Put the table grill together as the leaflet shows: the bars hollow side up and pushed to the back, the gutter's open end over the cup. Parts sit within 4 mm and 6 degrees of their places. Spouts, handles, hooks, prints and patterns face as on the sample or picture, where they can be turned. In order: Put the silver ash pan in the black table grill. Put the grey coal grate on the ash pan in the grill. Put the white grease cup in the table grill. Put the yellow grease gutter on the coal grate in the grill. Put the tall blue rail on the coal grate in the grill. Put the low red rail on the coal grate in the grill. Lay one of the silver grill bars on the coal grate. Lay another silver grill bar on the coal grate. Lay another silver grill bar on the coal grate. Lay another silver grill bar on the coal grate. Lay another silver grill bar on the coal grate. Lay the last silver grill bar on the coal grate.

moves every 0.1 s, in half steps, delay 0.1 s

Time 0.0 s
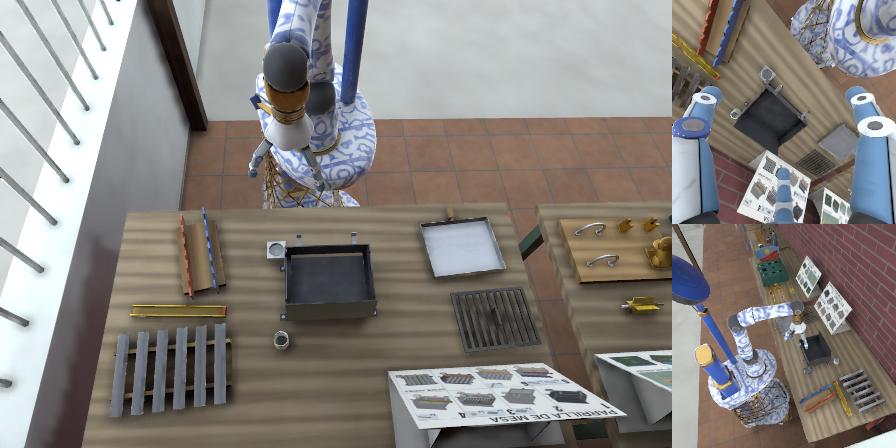C562 R483685385500600500595500532142t500418647i571541647m429541647e491633464

hold
R500496500
R500484500e500484500
R500468500e500466500
R500456500e500458500
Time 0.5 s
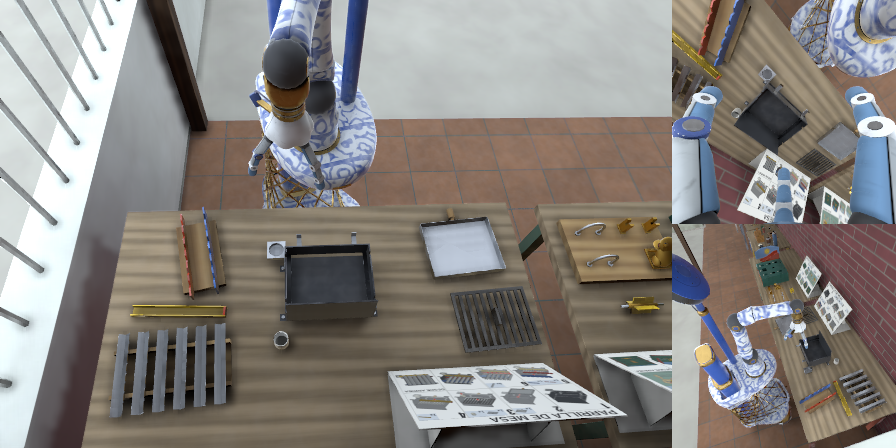C562 R483683385500600500595500532142t500418647i571541647m429541647e491632464

R500448500e501458498
R500450500e501458498
R500458500e500458500
R500460500e500458500
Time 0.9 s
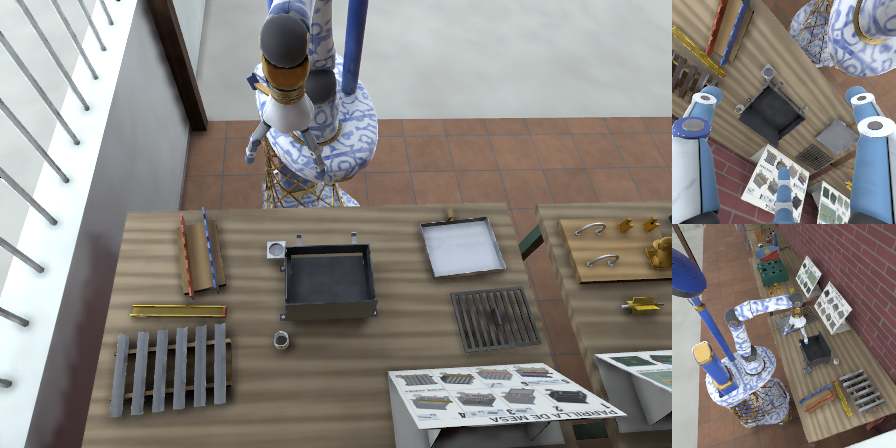C562 R483672385500600500595500531142t500418647i571541647m429541647e491623464

R500460500e500460500
R500460500e500460500
R500460500e500460500
R500464500e500460500
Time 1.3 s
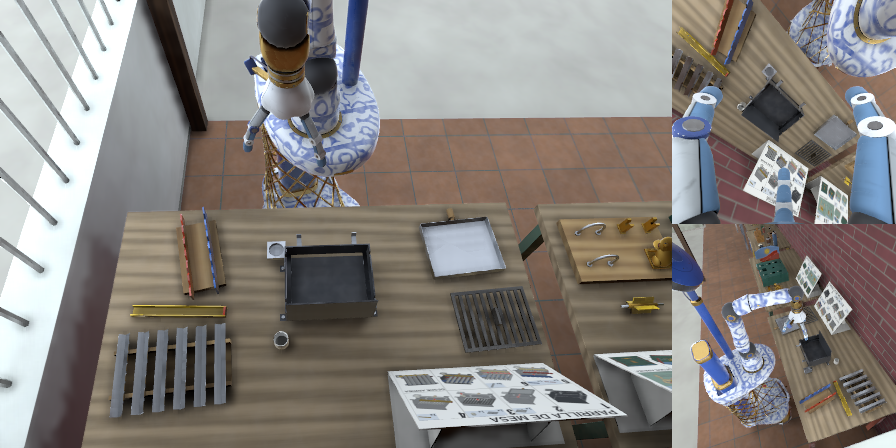C562 R483663385500600500595500532142t500418647i571541647m429541647e491614464

R500476500e499462502
R500488500e499478502
hold
hold
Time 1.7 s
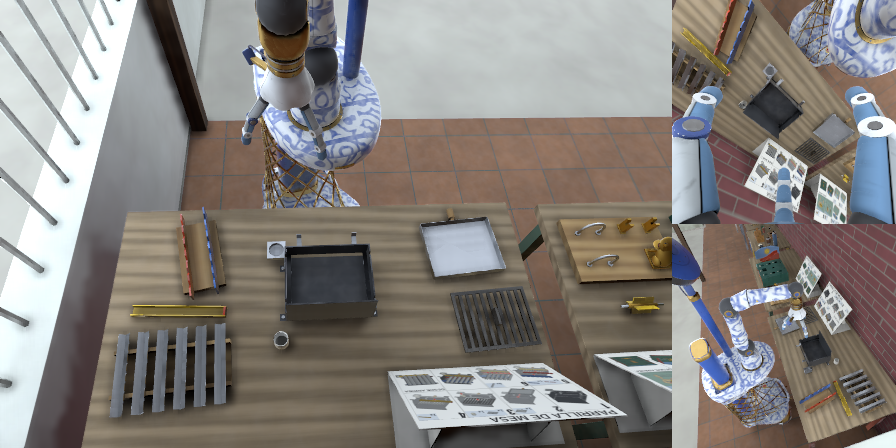C562 R483659385500600500595500532142t500418647i571541647m429541647e491606464

hold
hold
B500501500
B500505498
B500511496
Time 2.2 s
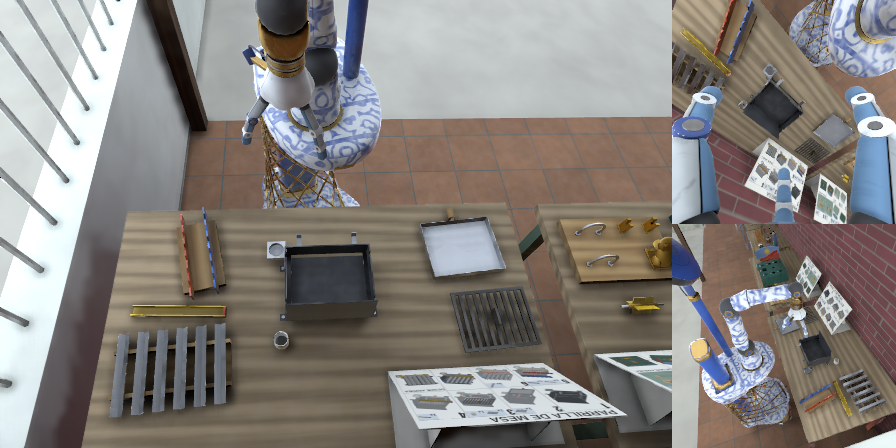C562 R483659385500600500595500531142t500418647i571541647m429541647e491607464

B501517495
B501522493
B501528491
B501533489
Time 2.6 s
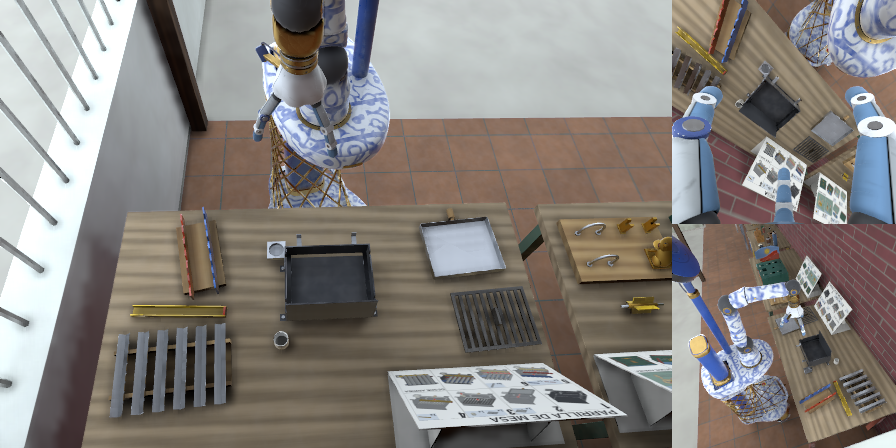C562 R489659387500600500595500530142t500418647i571541647m429541647e498607466

B502537488
B502541487
B502544486
B502548485
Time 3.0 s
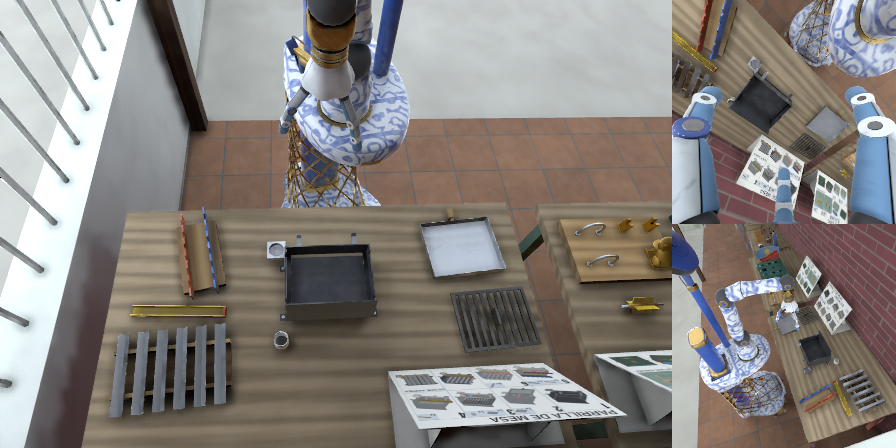C562 R502659392500600500597500526142t500418647i571541647m429541647e512607470

B502550484
B503553483
B503554483
B503555482
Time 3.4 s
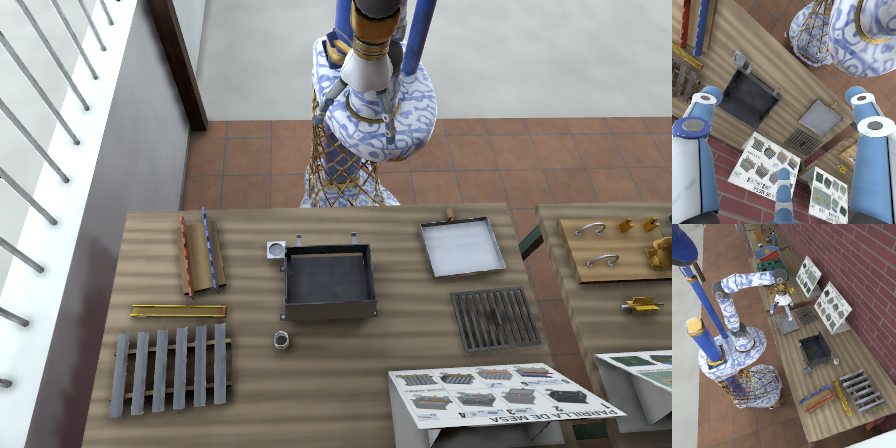C562 R519659397500600500598500521142t500418647i571541647m429541647e533607475

B502555482
B502555482
B503554483
B503552484
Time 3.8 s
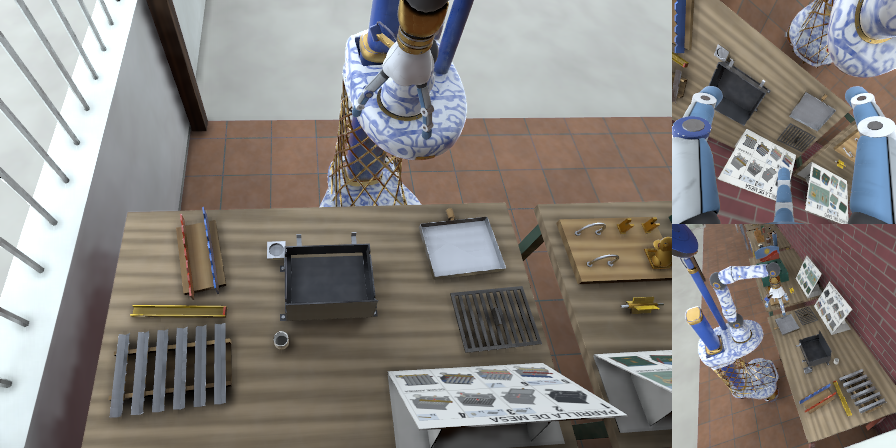C562 R538659403500600500599500516142t500418647i571541647m429541647e556607479

B502550484
B502547485
B502543486
B502540487
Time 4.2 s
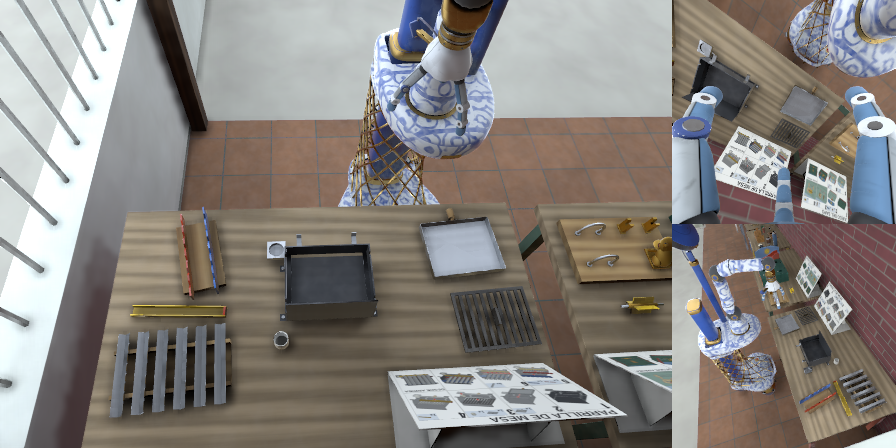C562 R555658406500600500599500511142t500418647i571541647m429541647e577607482

B501535489
B501530490
B501526491
B501521493
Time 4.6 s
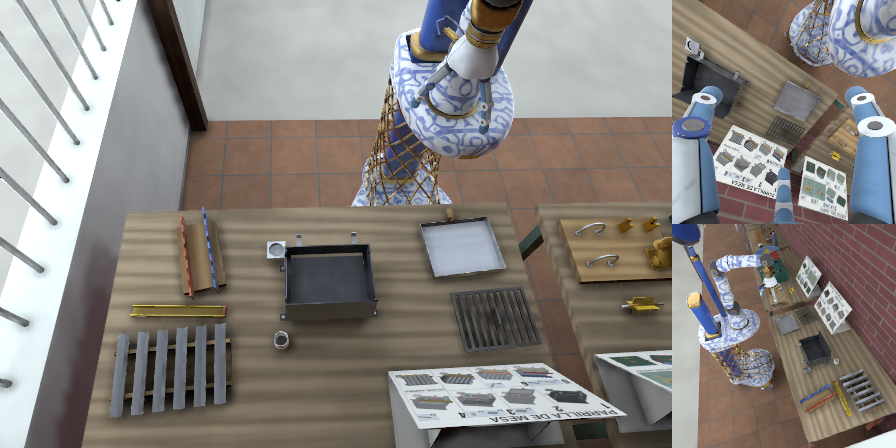C562 R566659408500600500600500508142t500418647i571541647m429541647e592607483

B501515496
B500509497
hold
hold
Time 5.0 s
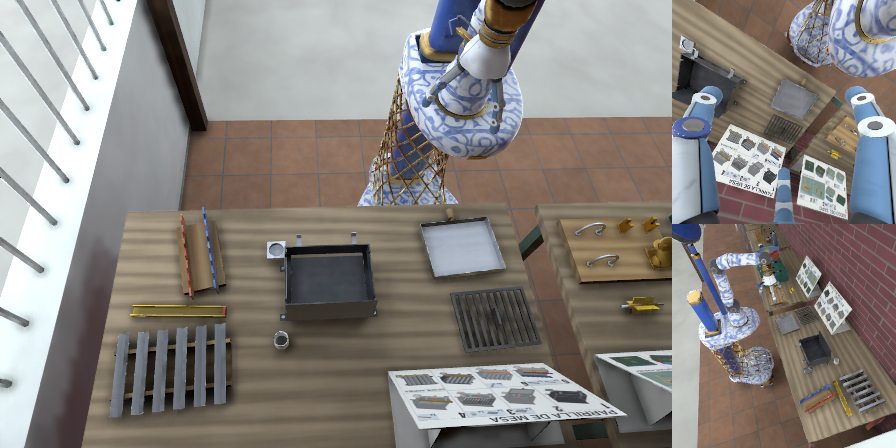C562 R571659408500600500600500506142t500418647i571541647m429541647e599607484

hold
hold
hold
hold
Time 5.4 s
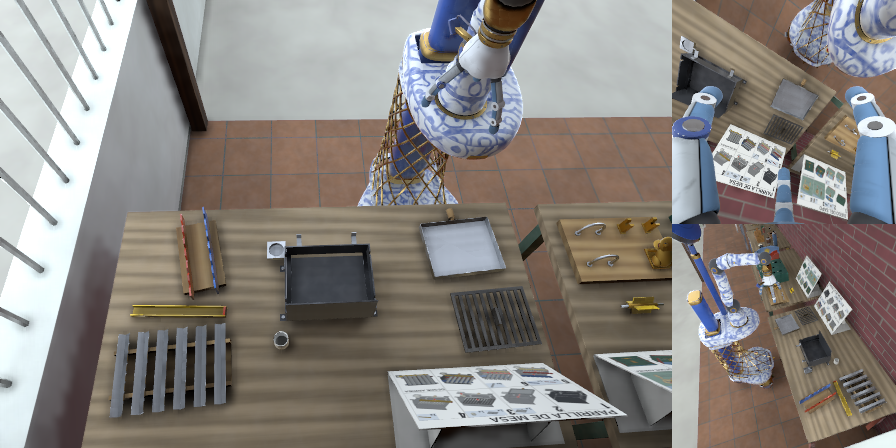C562 R571659409500600500600500506142t500418647i571541647m429541647e599607484

R506506499500504500500t500503500i498499500m502499500
R513514500500510500500t500508500i493496500m507496500
R523526500500518500500t500512500i490494500m510494500
R532536502500528503500t500510500i491495500m509495500
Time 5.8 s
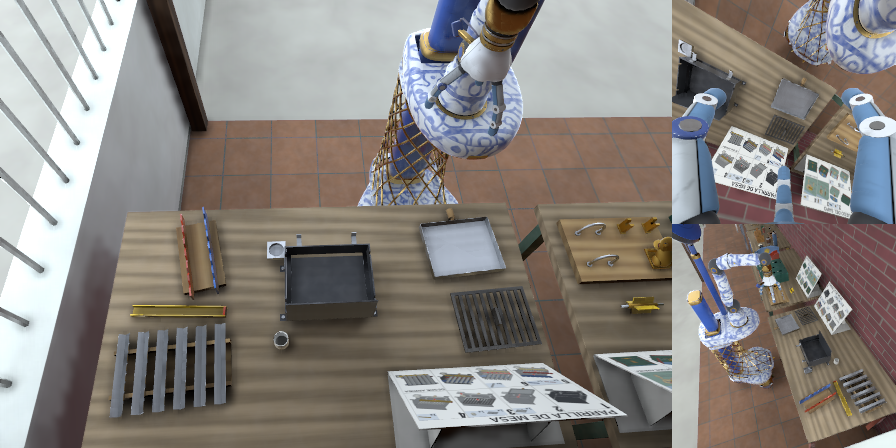C562 R573661408500600500600500501135t500424647i566538647m434538647e599607484

R540546501500534503500t500508500i491495500m509495500
R543550500500536500500t500506500i491495500m509495500
R541554499500536500500t500505500i491495500m509495500
R540556501500536503500t500506500i491495500m509495500
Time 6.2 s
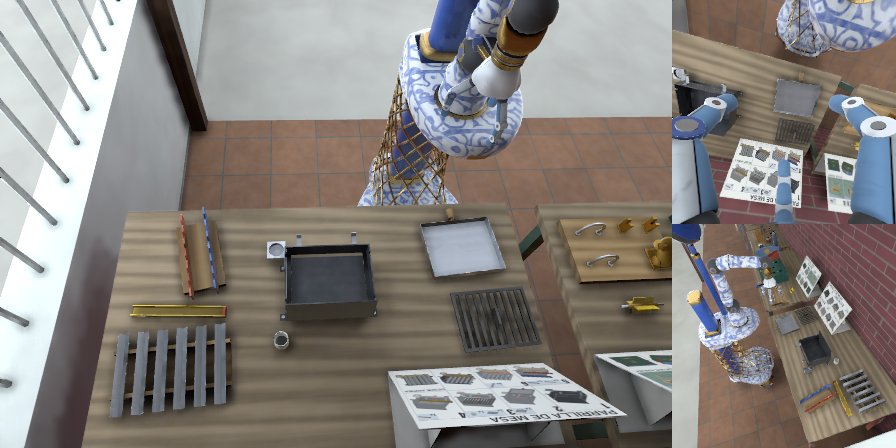C562 R581671408499600500597501475110t500435647i554531647m446531647e600606487

R540558501500538503500t500507500i491495500m509495500
R540560501500538500500t500508500i491494500m509494500
R537566501500536500500t500508500i496498500m504498500
R536570500500536500500t500508500i496498500m504498500
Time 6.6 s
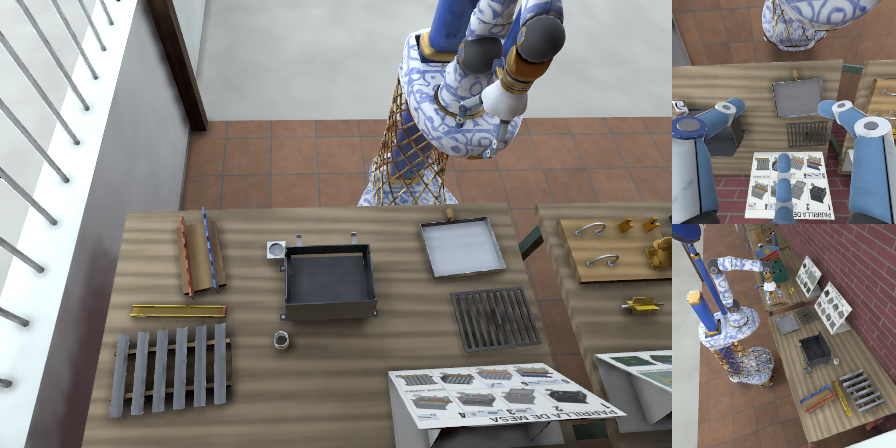C562 R590685409497600501586503449088t500444647i543525647m457525647e600606487

R534576499500538500500t500508500
R528582499502538501500t500498499i495497499m505497499
R524590501502536501500t500508499i484491497m516491497
R521598499500536500500t500502500i498499500m502499500
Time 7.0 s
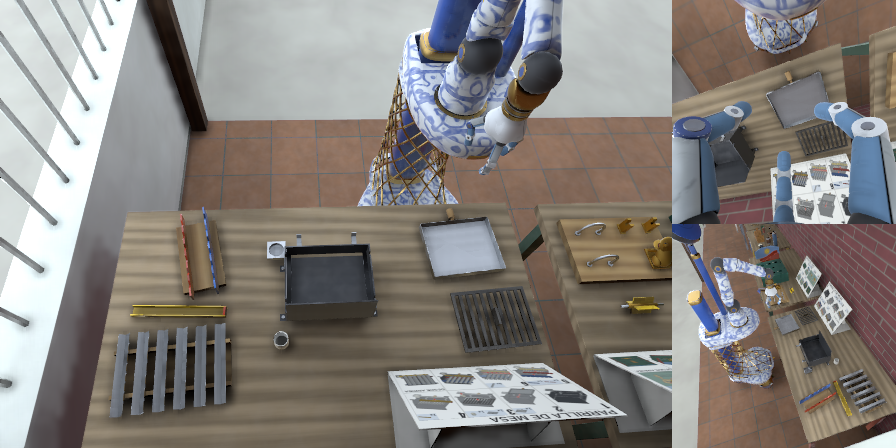C562 R597703408497600503568505427078t500450647i539523647m461523647e601607481

R516602499500534500500t500503500i504502500m496502500
R509606502500530500500i508504501
R503608500500528500500m496502500
R500606500500528500500
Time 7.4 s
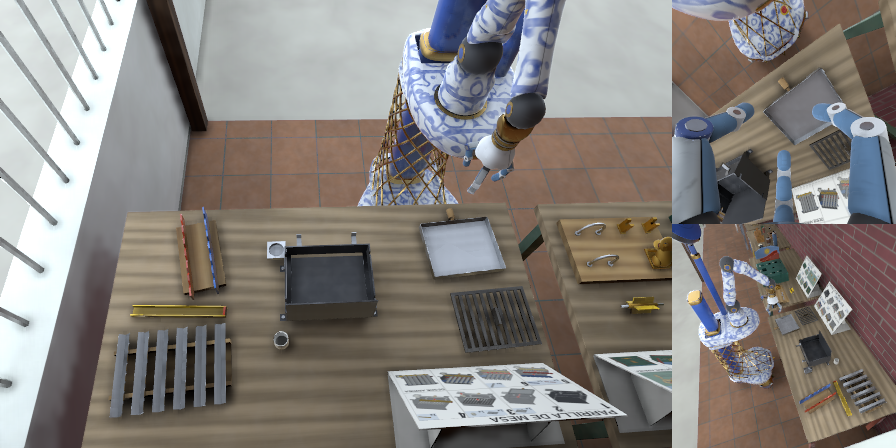C562 R600726409497600505548506413075t500454647i539523646m461523646e603608468

R500606500500526500500
R500606500500526500500
R498602499500524500500
R499592502500522500500
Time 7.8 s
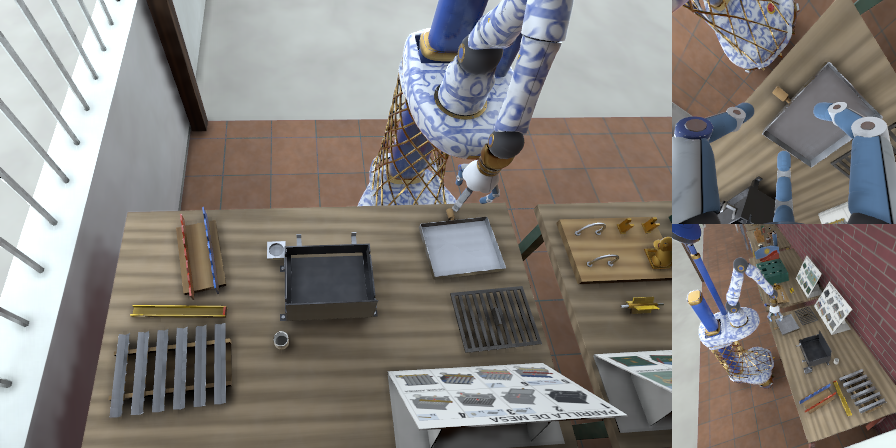C562 R600749408498600507529507405076t500454646i540523647m460523646e605615447

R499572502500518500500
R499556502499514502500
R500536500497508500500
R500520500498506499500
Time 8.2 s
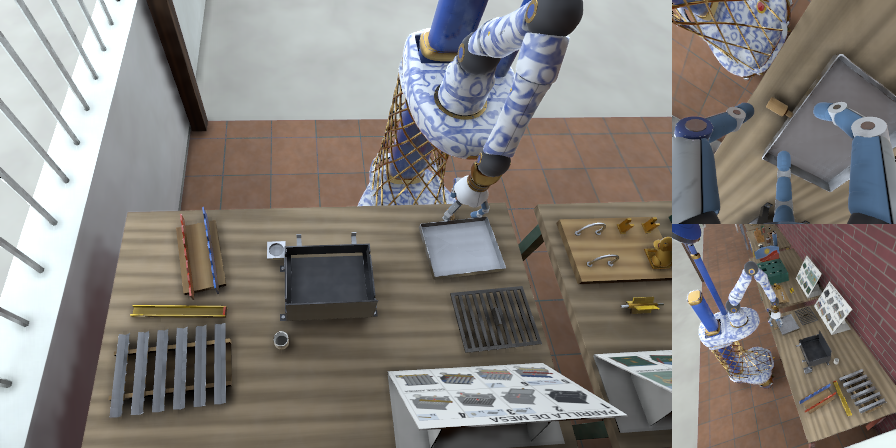C562 R600764409498600507517507402076t500454646i540523647m460523646e606625432

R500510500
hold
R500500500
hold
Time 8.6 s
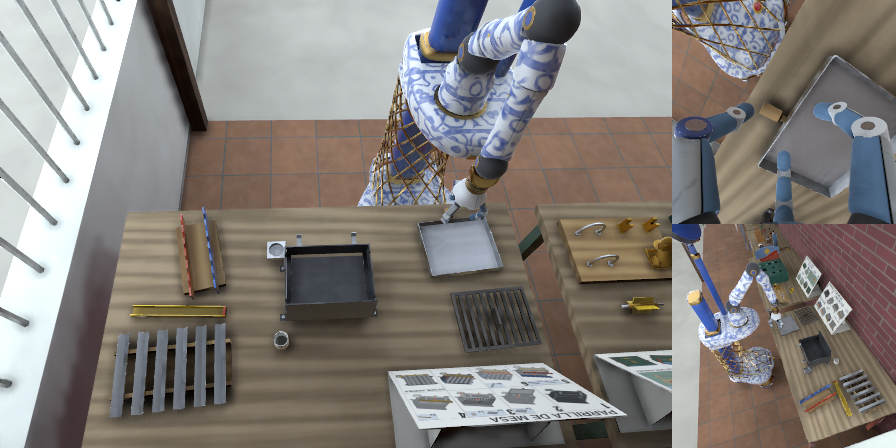C562 R600766408499600507515507401076t500454646i540523647m460523646e605627430

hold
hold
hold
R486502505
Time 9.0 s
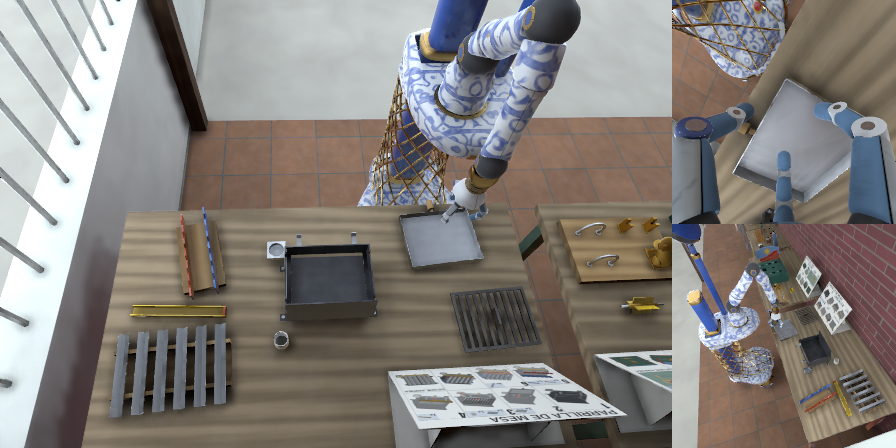C562 R600766408499600507515507401076t500454646i540523647m460523646e605627430

R474504510
R462508513
R456512517500498500500
R466512514
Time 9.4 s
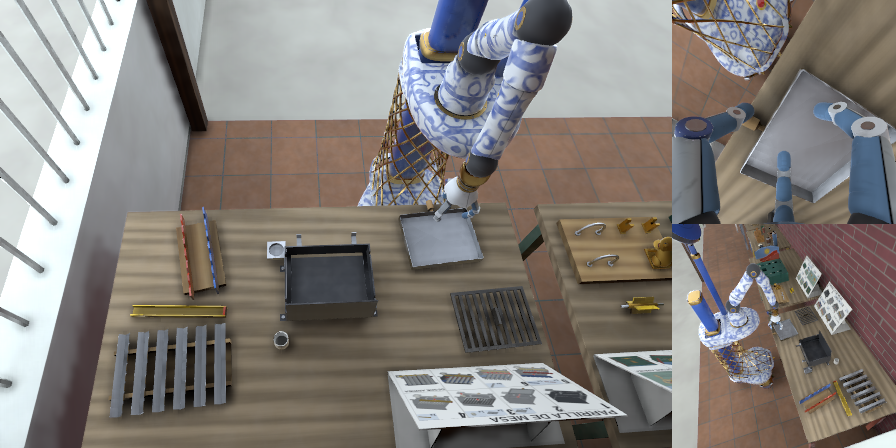C562 R594768411499600507516507401076t500454646i540523647m460523646e601628429

R481508508
R492504501
R497502500
hold
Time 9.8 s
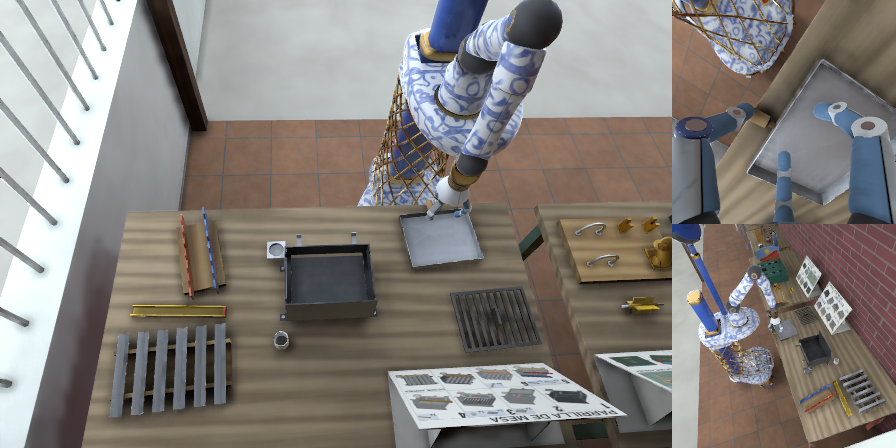C562 R590769412499600507516507402076t500454646i540523647m460523646e597629428

R500500500
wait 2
R485498506
R473498512
R472500513
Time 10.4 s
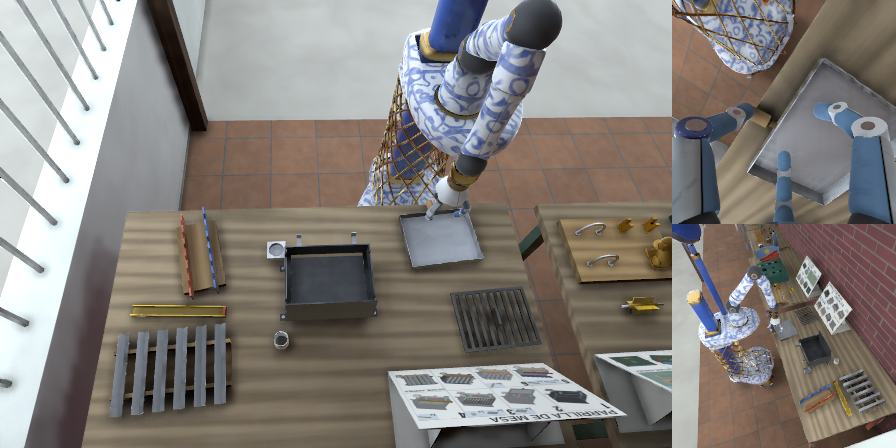C562 R589769413499600507516507402076t500454646i540523647m460523646e596629428

R480502510
R491502505
R496500502
hold
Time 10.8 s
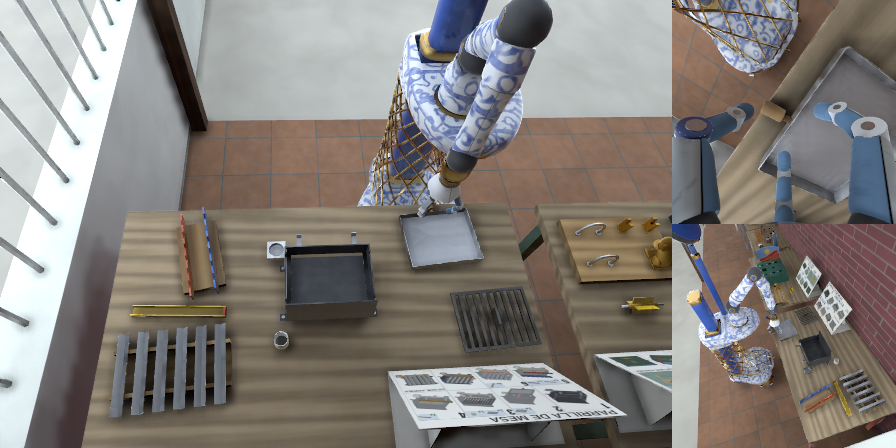C562 R584770415499600507516507402076t500454646i540523647m460523646e592629429

hold
hold
R499508502
R499518502
R499526502
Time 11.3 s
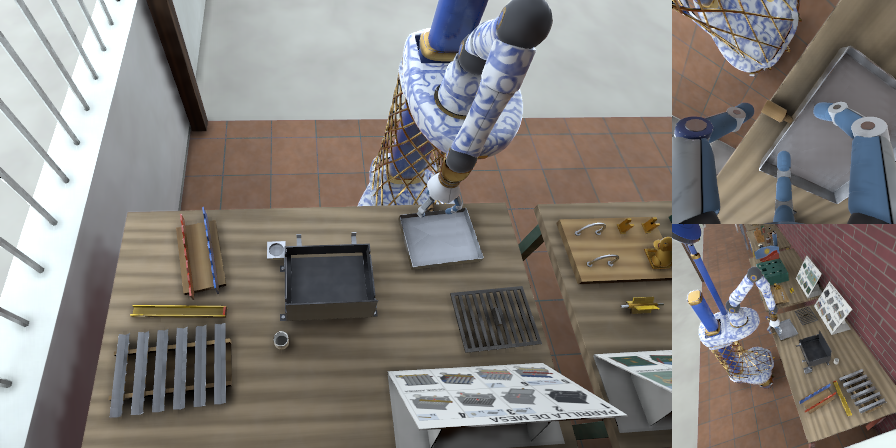C562 R584770415499600507516507402076t500454646i540523647m460523646e592629429

R500530503
R500524503
R499514502
R500510500
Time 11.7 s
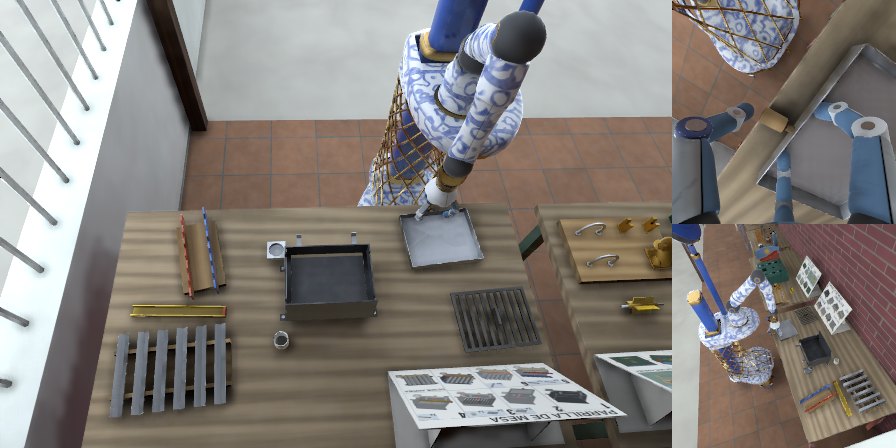C562 R584776415499600507516507402076t500454646i540523646m460523646e591634424

Rm499501501
Ri499501501
hold
Rt500503500i497500501m502500501
Rt500508500i492497501m507497501
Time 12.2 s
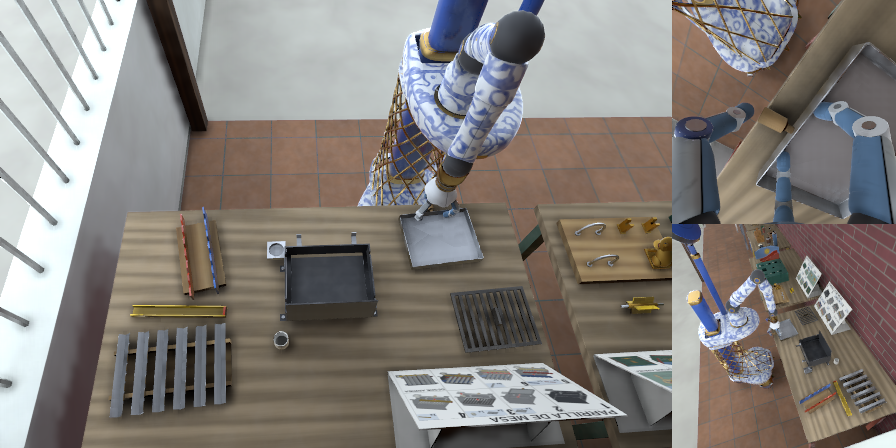C562 R584776415499600505516506401076t500454646i540522646m460522646e590634424

Rt500512500i489495501m510495501
Rt500512500m511495501
Rt500499500i489495500m511495500
Ri489494500m500501500
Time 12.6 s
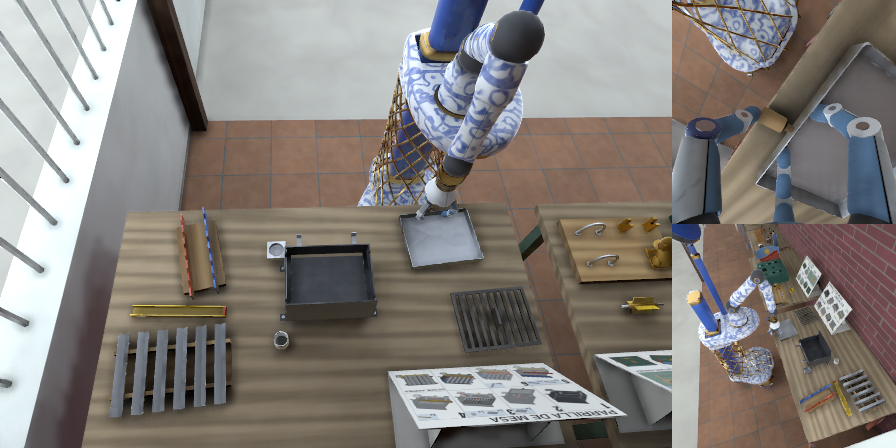C562 R584776415499600505516505401063t500462647i535520647m466520646e590634425

Ri489494500m498501500
Rt500513497i491495497m510494497
Rt500522494i481489492m523488492
R498508503t500528490i472483486m531483487
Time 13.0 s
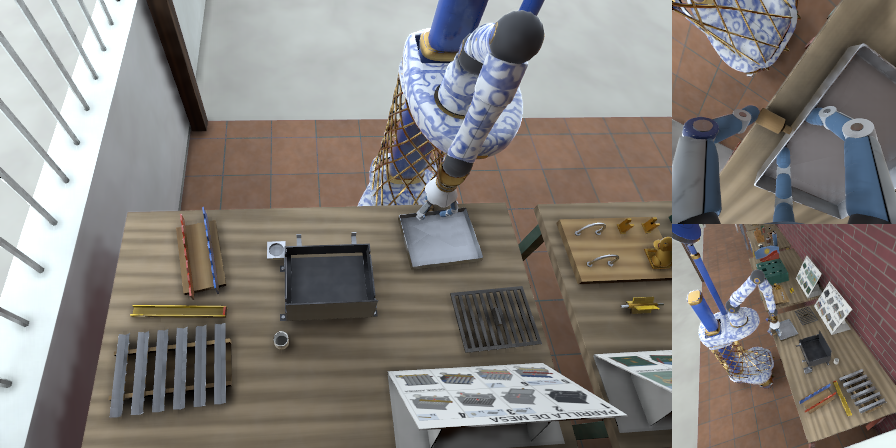C562 R584776415500600506516506401057t500461647i529518646m469518645e590634424

Rt500527491i475482488m524483489
Rt500528490i481481489m517482491
Rt500527491i483483490m518483490
hold
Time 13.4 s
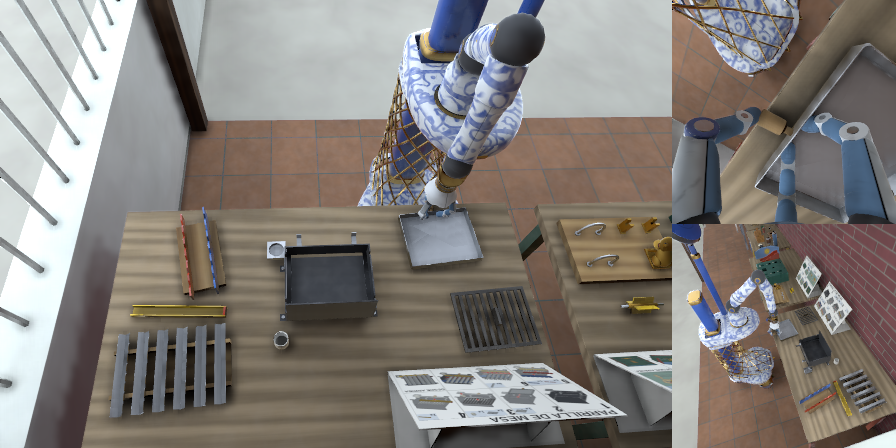C562 R584777415499600507516507402045t500463646i520518643m480518643e590634424

hold
R500490500
R500472500
R500446500
R497424500
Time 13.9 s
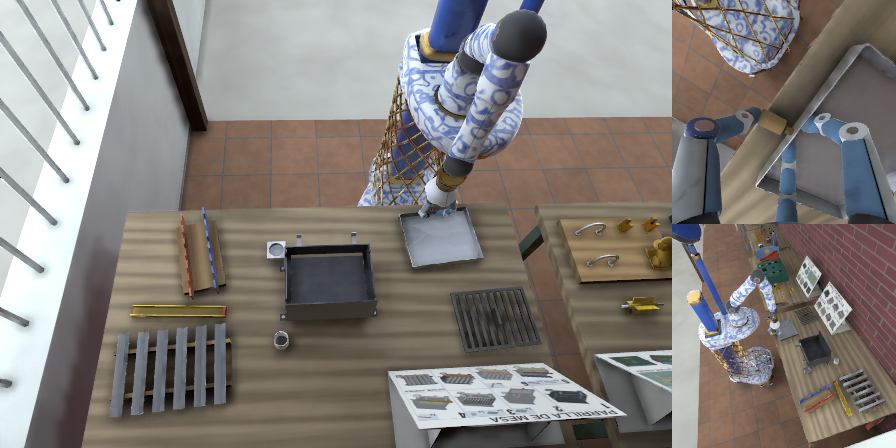C562 R584774415499600507516507402044t500463646i520518644m481519643e591632426

R485408503
R468402508498502499500
R441414515
R416430520497504500500
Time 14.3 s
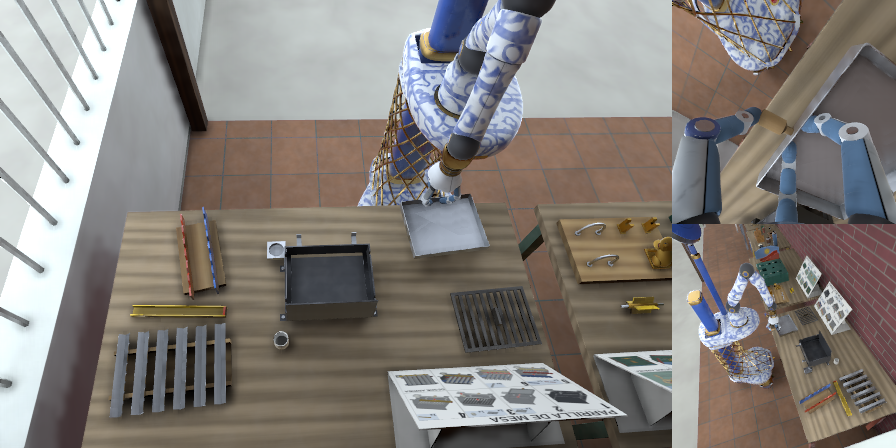C562 R580756416499600507516507401044t500463646i520518644m481519643e593619442

R406448523497504500500
R402454525497504500500
R398460527497504500500
R397464529497504500500
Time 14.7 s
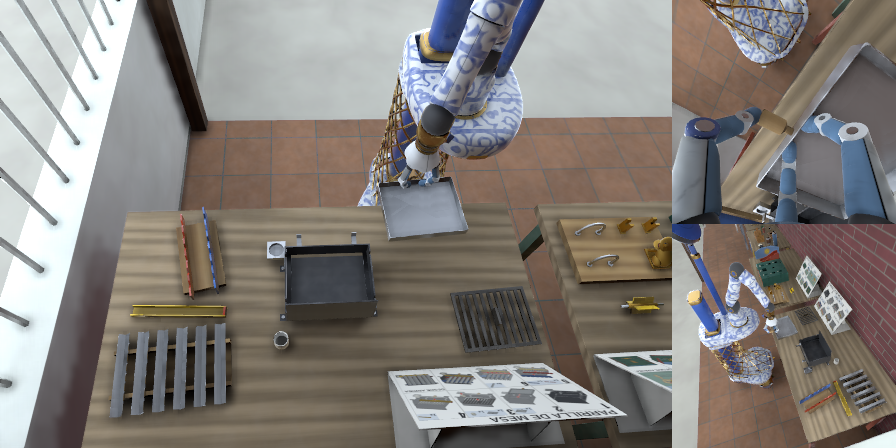C562 R561743421500600506513506401044t500464646i519518644m482519643e588613455

R396472526497504500500
R395480527497504500500
R395496527497504500500
R398516527497504500500
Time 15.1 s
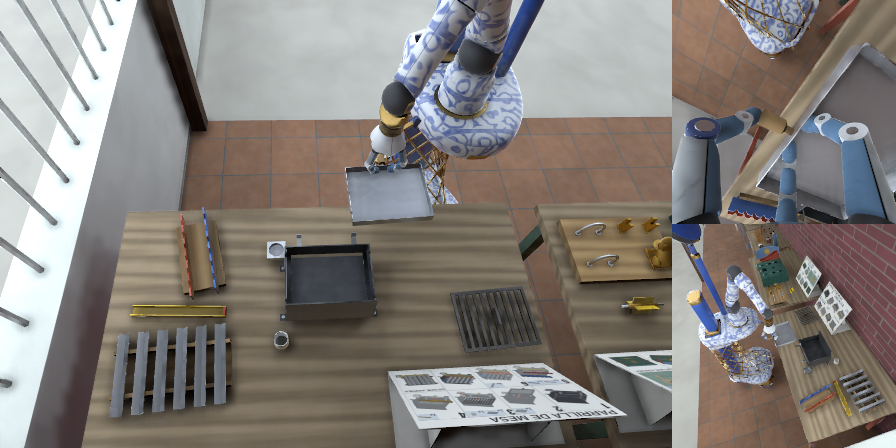C562 R538737428501600504510504401044t500464646i519518644m482519643e580614459

R414550522497504500500
R434576517
R460590509498502503500
R482590504
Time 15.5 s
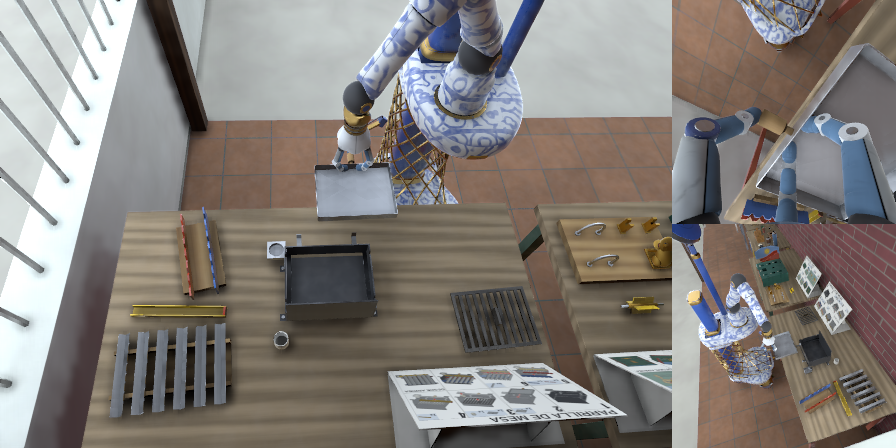C562 R519746433502600503507503400043t500464646i519519644m482519643e565622453

R496578502
R501560498497500500500
R503540500
R503522500
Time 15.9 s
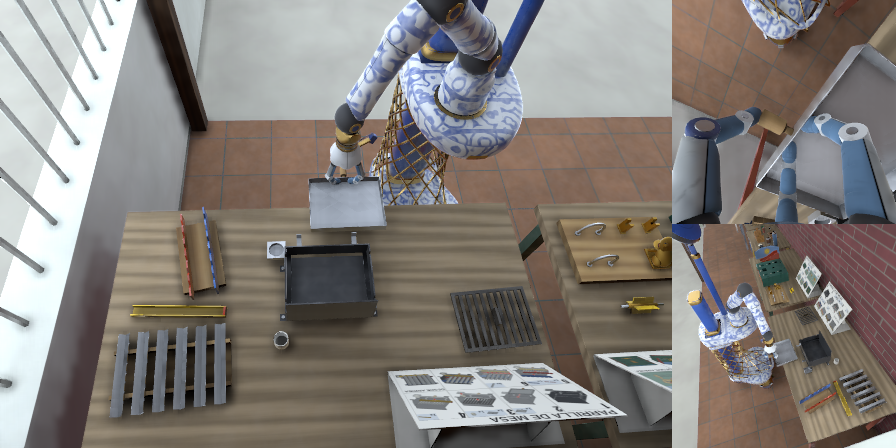C562 R516764433501600503507503400043t500464646i519519644m482519643e555632448

hold
R501502498
Rt500526491m516481489
R500498500497500500500
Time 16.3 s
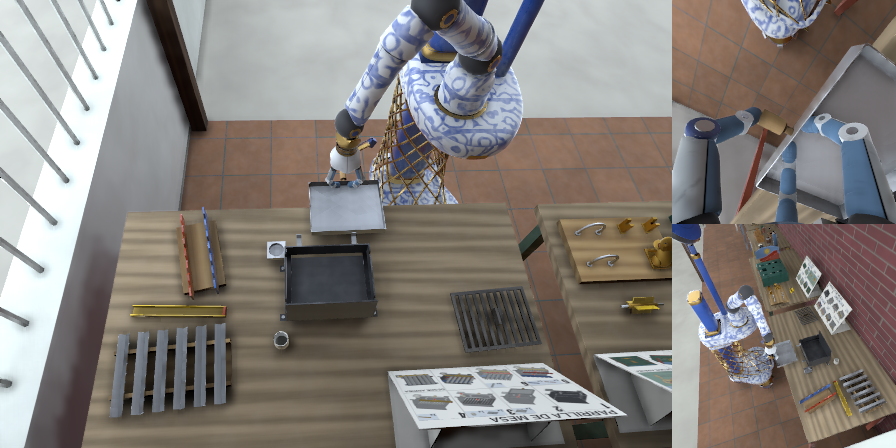C562 R517767433501600503507503400043t500464646i519519644m482519643e553634447

hold
hold
hold
R488500496
